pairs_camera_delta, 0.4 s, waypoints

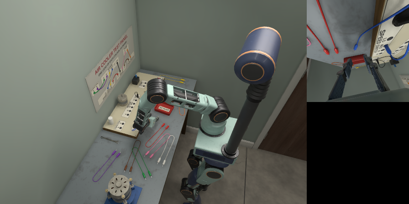R 1 109 1528, 28 -9 96, -94 -22 25, 44. Base. Camera 1245, -2 -69 -72

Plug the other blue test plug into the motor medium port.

position x=+1 y=+9 z=+10 rotation rx=+0.9 ry=-0.2 rz=-0.5 | base forward=+0 left=+0 turn_left=+0.0
